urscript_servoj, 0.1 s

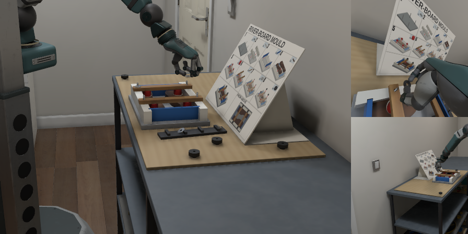R joints 81 38 94 9 9, 186 -641 977, 11 -4 -99, 3 -100 4, 7, tips 18 30 107, 18 61 109, 6 45 64. Torso joints 655. Base. Camera -1198 -1437 1405, 80 49 -34, 52 -85 2
servoj([1.4077, 0.6582, 1.6340, 0.1577, 0.1656])
rq_move(235)
set_thumb([0.018, 0.030, 0.107])
set_index([0.018, 0.061, 0.109])
set_middle([0.006, 0.045, 0.064])
set_torso([0.655])
set_base([0.000, 0.000, 0.0000])

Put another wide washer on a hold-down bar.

servoj([1.3867, 0.6545, 1.6712, 0.1300, 0.1721])
rq_move(255)
set_thumb([0.017, 0.033, 0.105])
set_index([0.019, 0.056, 0.106])
set_base([0.000, 0.000, -0.0003])
